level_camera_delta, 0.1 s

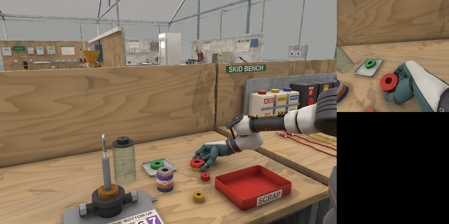R 111 419 820, -67 67 -32, -43 0 90, 31, tips 16 15 124, 15 76 125, 6 45 63, -10 43 56, -22 41 51. Base. Camera 413, 0 24 97, 100 1 0

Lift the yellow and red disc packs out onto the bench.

R501501500500500500503t499497500i500503500m500499501r500499500l501499501 B500500500
